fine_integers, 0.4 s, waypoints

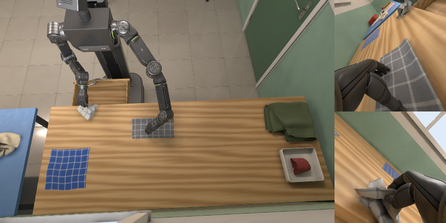R 420 -105 842, 38 -2 -93, 92 -7 38, 0, tips 13 37 102, 18 48 105, 3 46 104, -11 43 102, -24 46 92. L 595 354 802, 0 0 -100, -34 94 0, 81, tips 12 10 103, 18 -89 104, 3 -90 105, -11 -91 102, -23 -85 87. Base. Camera 1063 432 2217, -38 2 -92, 5 100 0
41973,-10478,84212,20740,19307,3829,0,1345,3668,10241,1768,4812,10483,346,4645,10399,-1061,4337,10233,-2360,4589,9168,59527,35416,80238,-5403,30916,0,8060,1224,1039,10325,1800,-8882,10435,299,-8982,10550,-1066,-9056,10246,-2296,-8507,8725,0,0,0

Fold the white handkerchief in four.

43408,-10698,86539,22230,19367,2450,0,1413,4842,9705,1709,4001,10128,362,4512,10309,-1061,4329,10231,-2360,4489,9168,59518,35420,80237,-5404,30918,-4,8060,1229,1040,10329,1796,-8950,10437,304,-9001,10547,-1060,-9052,10250,-2327,-8756,8562,22,-1,0
